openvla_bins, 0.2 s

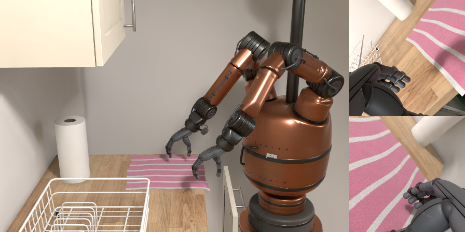R 21 155 1808, 2 95 33, -100 3 -3, 60, tips 12 3 104, 18 75 105, 4 76 106, -11 76 102. L 114 199 1549, 0 94 33, 100 -1 3, 60, tips 13 -3 105, 18 -76 105, 3 -76 105, -10 -76 102. Camera 1694, -1 -94 -33

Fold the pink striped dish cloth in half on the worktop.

118 122 140 128 127 128 190 128 128 128 128 128 128 128 128 128 128 128 128 98 129 146 128 128 128 191 128 128 128 128 128 128 128 128 128 128 128 128
